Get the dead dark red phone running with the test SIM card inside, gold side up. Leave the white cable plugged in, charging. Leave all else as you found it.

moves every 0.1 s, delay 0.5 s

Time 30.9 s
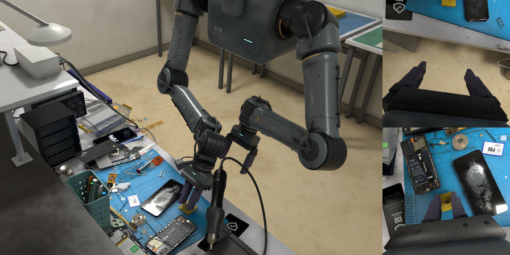C535 R493725459465588469435500576026e480668559 L533719501465589471435500576094e581653438

hold
R500500500500500500497
hold
R500500500500500500497
hold
R500500500500500500497
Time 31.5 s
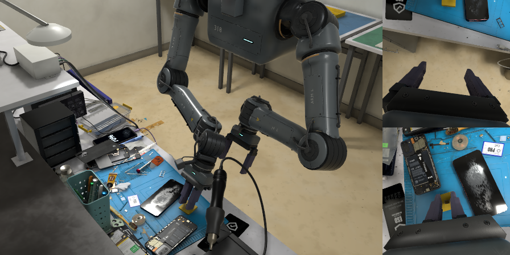C535 R493725459465588469435500576023e480668559 L533719501465589471435500576094e581653438

hold
R500500500500500500497
hold
R500500500500500500497
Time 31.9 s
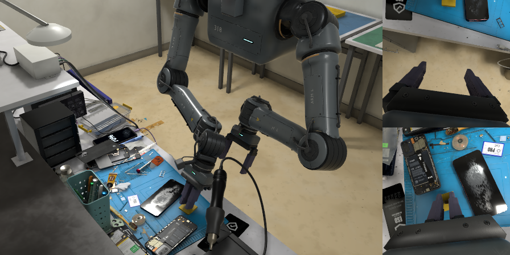C535 R493725459465588469435500576017e480668559 L533719501465589471435500576094e581653438

hold
hold
R500499500
R500490502
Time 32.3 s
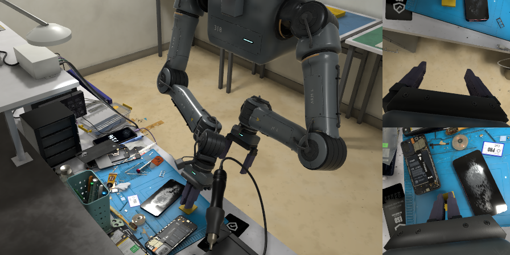C535 R493725459465588469435500576012e480668559 L533719501465589471435500576094e581653438

R499482506
R494485519
R491493533500499500500
R488499544500496500500
R488501548500492500500
R490503540500487500500
R493504530500483500500e498505547
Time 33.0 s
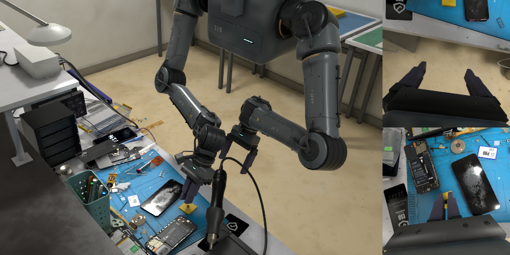C535 R493720461465588469435500576011e478668559 L533719501465589471435500576094e581653438

R495505523500482500500
R497505520500482500500
R496505519500481500500
R496505518500481500500
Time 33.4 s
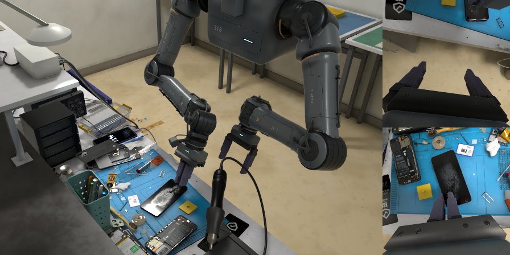C535 R488719480468588466428501569011e467669576 L533719501465589471435500576094e581653438

R497505517500483501500
R498503515500486500500
R497502511500490500500
R499502507500494500500e510500509
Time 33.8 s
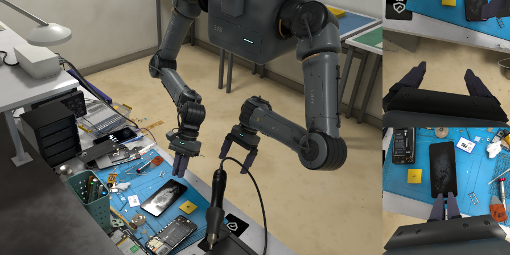C535 R486721490478588458412501547011e468671596 L533719501465589471435500576094e581653438

hold
hold
R500500499500500500500
R499500500
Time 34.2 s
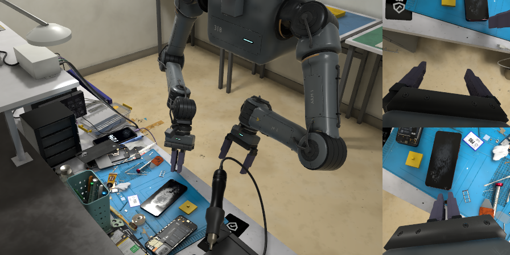C535 R484723497489588454403500524011e477672611 L533719501465589471435500576094e581653438

hold
hold
hold
hold
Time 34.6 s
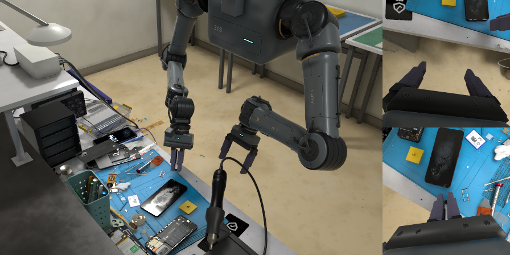C535 R484723498490588454402500521011e479672613 L533719501465589471435500576094e581653438

R491502501
R482503501
R477504501
R477505502
R482505502
R488505501e503501499
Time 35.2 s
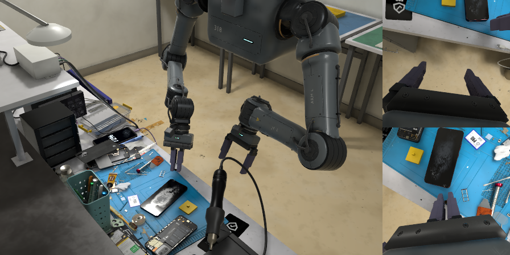C535 R484723498490588454402500521011e479672613 L533719501465589471435500576094e581653438

R494505500
R498505500
R499504500
R499503500
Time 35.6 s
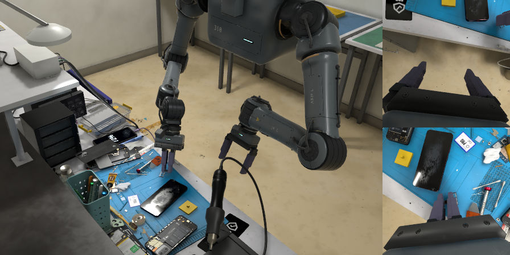C535 R475725499490588454402500521011e481672614 L533719501465589471435500576094e581653438

hold
hold
hold
hold
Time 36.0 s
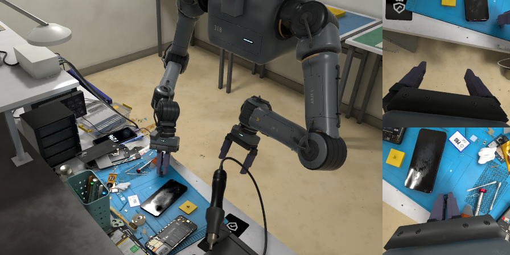C535 R472727499491588454402500521011e482672614 L533719501465589471435500576094e581653438

hold
R500501501501500500500
R500500501502500500500
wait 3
R500500500500500500514
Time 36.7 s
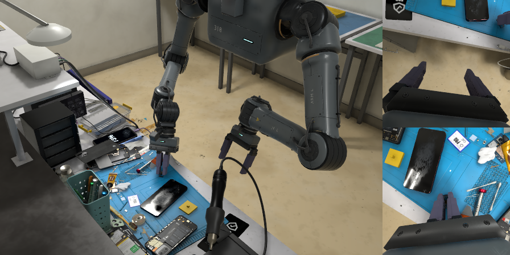C535 R472727499490588454402500521011e481672614 L533719501465589471435500576094e581653438

hold
hold
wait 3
R500499500
R500497500499500500500
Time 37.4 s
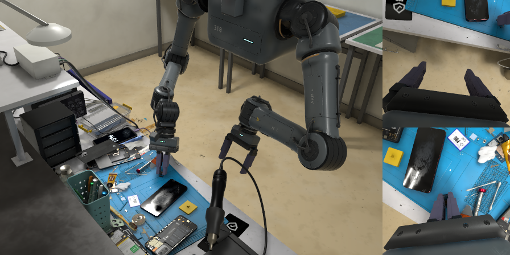C535 R472727499490589455402500521011e482672613 L533719501465589471435500576094e581653438

R500495499
R500497500
hold
hold
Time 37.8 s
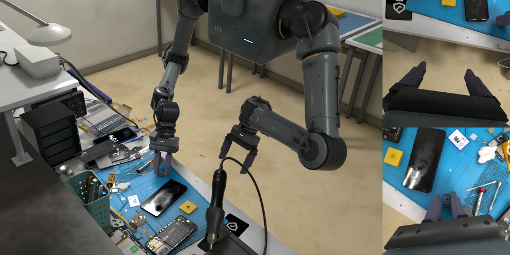C535 R472727499490589455402500521025e482672613 L533719501465589471435500576094e581653438

hold
hold
hold
hold
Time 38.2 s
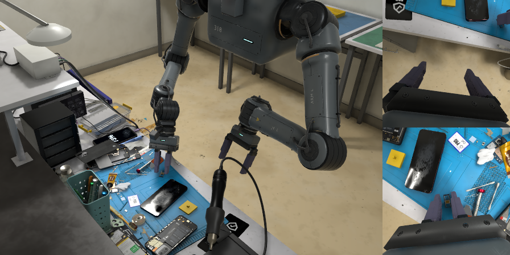C535 R472726499490589454402500521025e482672613 L533719501465589471435500576094e581653438

R496501502
R492502504501500500500
R490502506502500500500
R491502505502500500500
R495502503
R498502501501500500500
R500501499
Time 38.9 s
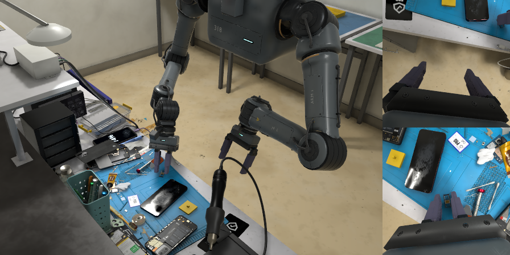C535 R471726499490589454402500521025e482672613 L533719501465589471435500576094e581653438

R500500498
R500500498
hold
R500500498
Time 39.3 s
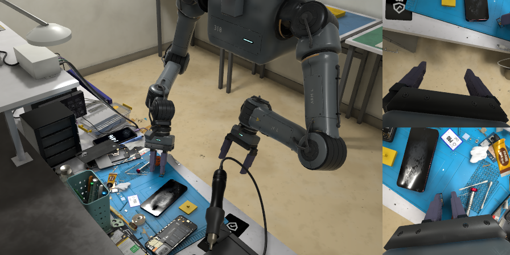C535 R468727501490590457402500521025e482672613 L533719501465589471435500576094e581653438

hold
hold
hold
R500499500
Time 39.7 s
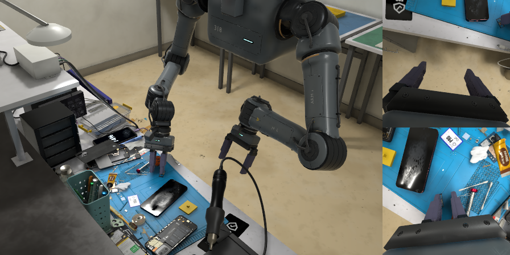C535 R467727501490590457402499521025e482673612 L533719501465589471435500576094e581653438

R500498500
R500499499
R500501498e505502498
Re504502498
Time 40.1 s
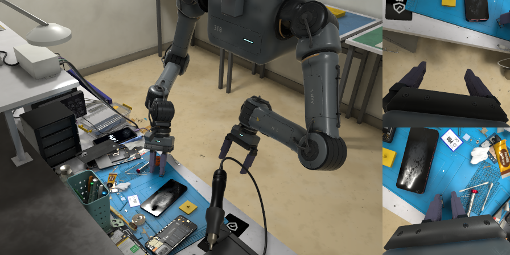C535 R467727500490590457402499521025e482673612 L533719501465589471435500576094e581653438

R500502500
hold
hold
hold
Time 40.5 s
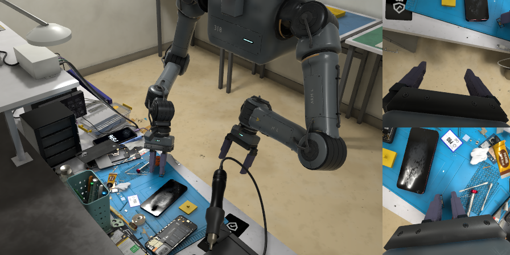C535 R467727500490590457402499521025e482673612 L533719501465589471435500576094e581653438

hold
hold
R500498500
R500495500
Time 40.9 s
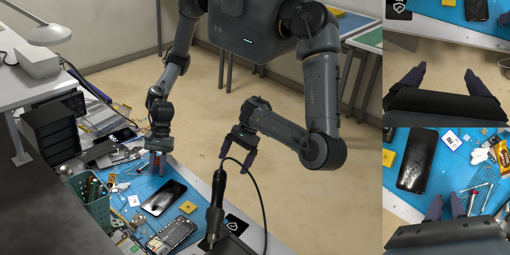C535 R467727500490590457402499521026e483673611 L533719501465589471435500576094e581654438

R500493500
R500493500
R500496500
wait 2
Re493498500
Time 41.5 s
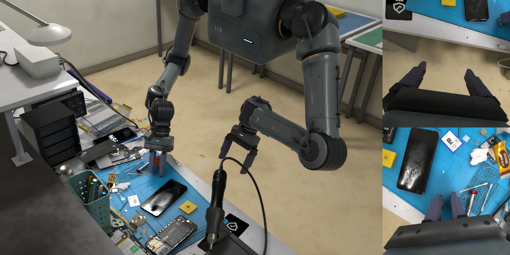C535 R467727500490590457402499521025e483673611 L533719501465589471435500576094e581654438

Re477494500
R500499500e465490500
R499499500e462488498
Re463486496
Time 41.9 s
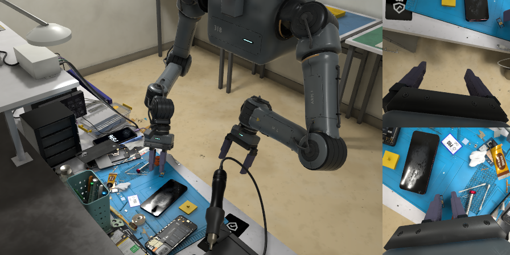C535 R467725500490590457402499521025e484673611 L533719501465589471435500576094e581654438

Re463485495
Re464484494
Re466482492
Re468481490
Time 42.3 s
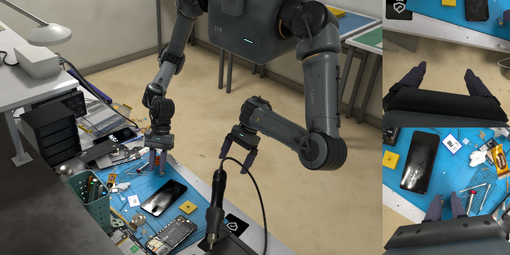C535 R467725500490590457402499521025e475671611 L533719501465589471435500576094e581653438

Re472482490
hold
hold
hold
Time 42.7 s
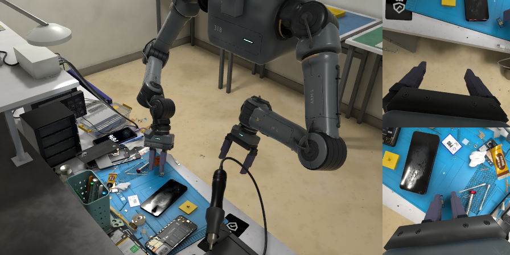C535 R467724500490590457402499521025e459664609 L533719501465589471435500576094e581654438

hold
hold
R499490496 L489500500502497499460
R500480490500500499540 L478500500505493497460
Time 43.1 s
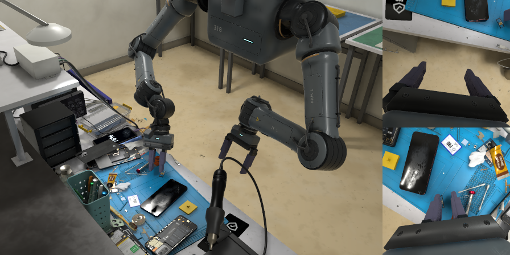C535 R467724500490590457402499521025e448658605 L533719501465589471435500576094e580653438

R499477481500500500540 L467500499507489496460e538519527
R498482473500500500540 L458499499508487495500e537527543
R498494463500500500540 L452498499509485495460e525534562
R497504455501500500540 L449498498510484495460e505536574
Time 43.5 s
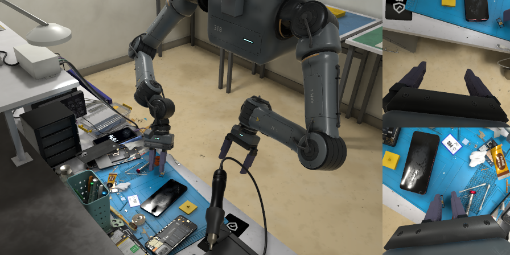C535 R467724500490590457402499521025e448658605 L533719501465589471435500576094e581653438

R497509451502502499540 L448499497510483495471
R497509449504504498534 L448499497510483495500
R497507461507507497500 L450501498510485495500
R498504476510511496500 L454505499509486495500
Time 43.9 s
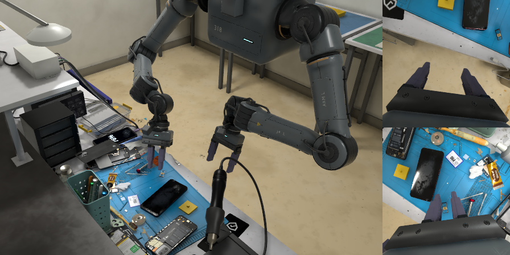C535 R467716492491590457402500521029e449660597 L520719501476594475424498566070e595662451

R500503487512513495500 L458509501507488496500
R501501489513512494500 L462512501506491497500
R500501489513512494500 L468513499504493498500
R500501489512512495500 L475512499503494498500
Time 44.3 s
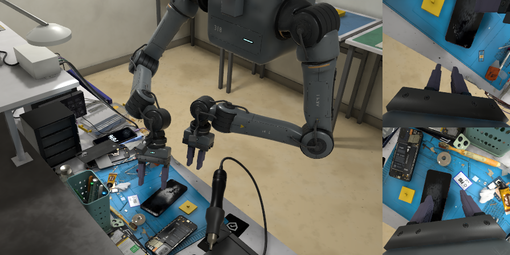C535 R466719471491591460403501524069e453661574 L498719500489598486410497544027e590675483

R501501490511511495500 L485510500502496499500
R502499492510510496500 L494509500
R501500495508507498500 L498507500501500500500
R500500497505504499500 L499506500501500500500
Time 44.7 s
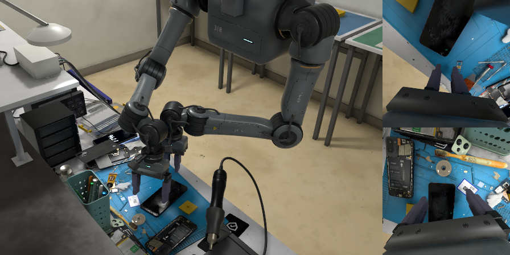C535 R465721463493597478409503540092e462658554 L479723500498600497404499527027e570677497

R500500499502502499500 L500504501
L500502501
hold
L500501500
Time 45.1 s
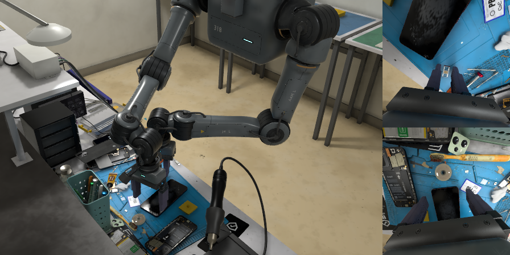C535 R466721459499600496417502556092e467649537 L472728499500600499402500521027e562675498

hold
hold
hold
hold
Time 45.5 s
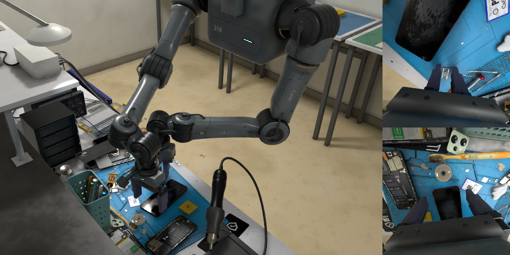C535 R466721458501600500419500559092e468645533 L472729499500600500402500521027e562675498

hold
L500501500500500500495
hold
L500501500500500500495
L501501500500500500495
hold
R500500500 L501501500500500500495
hold
L500501500500500500495
hold
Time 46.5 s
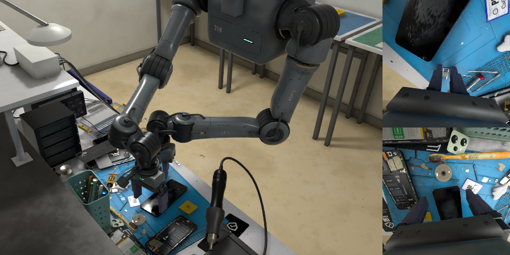C535 R466721458501600500419500559092e468645533 L472729499500600500402500521022e562675498

L500501500500500500495
L500498500
L501493500500499500500
L502490500500495500500
L505493500500488500504
R500504500 L508496501500481500500
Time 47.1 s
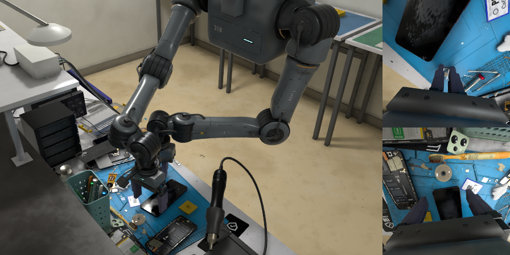C535 R466721458501600500419500559092e468645533 L472729499500600500402500521015e562675498

R501511501 L511498501500473500500
R501515502500501501494 L513498500500468500500
R501514502 L514498500500465499500
R501511500 L514498500500465499500
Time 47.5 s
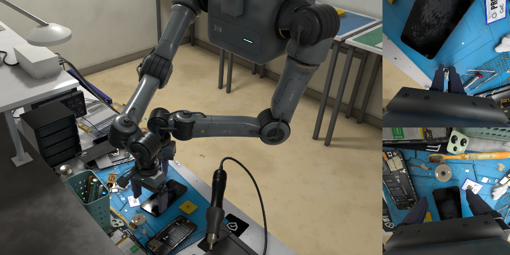C535 R466721458501600500419500559092e468645533 L472726499500600500401500515015e563675498

R499508500 L513498499500465500500
R499505500 L513499498500464500500
R500503500 L513500498500464500500
L509500498500472500500
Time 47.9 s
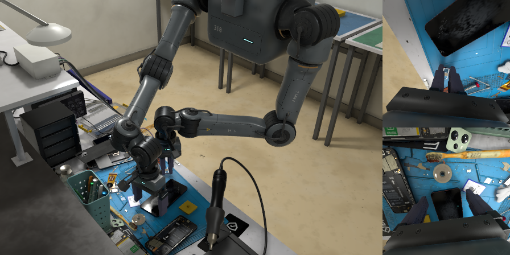C535 R466726458500600500419500559092e468646534 L477725499500600500404500473015e567676497

L505500499500486500500
Le503500506
Le503501511
hold
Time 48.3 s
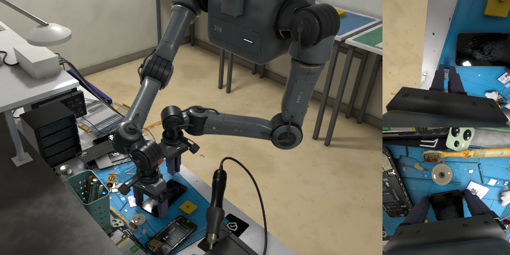C535 R466729458500600500420500559086e469647534 L483725499500600500432500426015e572677494

L500500500500500500500e501500509
Le500500512
R500500500500500500495 L501500500500495500500
L506501498500482500500
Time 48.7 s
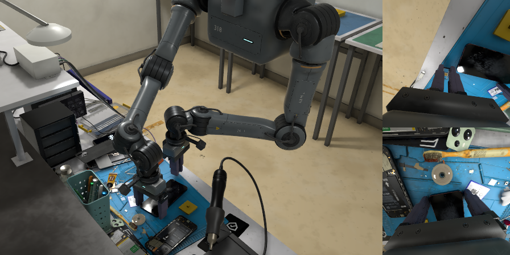C535 R466729458500600500419500559086e469647534 L485725498500600500448500415015e575677494

R500500500500500500495 L511500497500470500500e510500499
L512500496500465500500
L511501496500464500500
R500500500500500500495 L511501496500464500500
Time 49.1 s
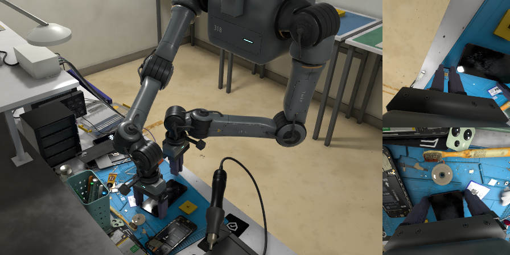C535 R466729458500600500419500559086e469647534 L485725499500600500449500414015e575677498

L511501495500464500500
R500500500500500500495 L510502495500465500500
L509502495500465500500
R500500500500500500495 L509502494500465500500
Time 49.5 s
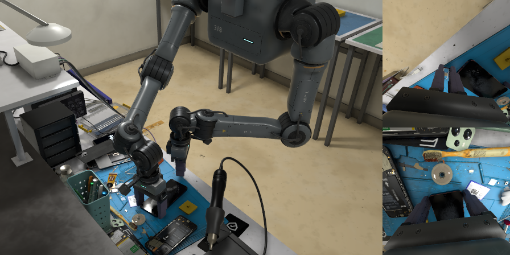C535 R466729458500600500420500559081e469647534 L489725497500600500491500400015e579677498

L508503494500468500500
L507503495500475500500
L504503496500483500500
R500500500500500500504 L500504497500492500500
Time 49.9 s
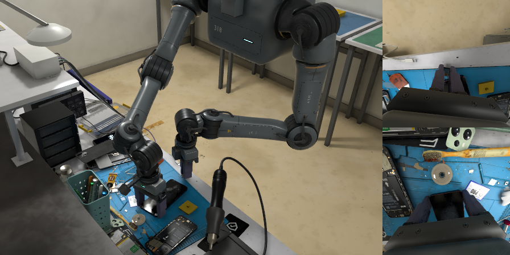C535 R466729458500600500420500559076e469647534 L494725495500600500545500410015e584677494

L498505497
L499503498
L500501499500500500500
hold
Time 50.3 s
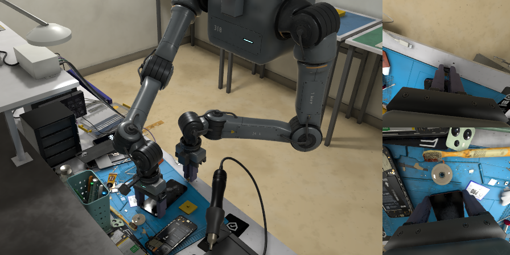C535 R466729458500600500420500559076e469647534 L497726493500600500578500438015e587677492

hold
hold
hold
hold
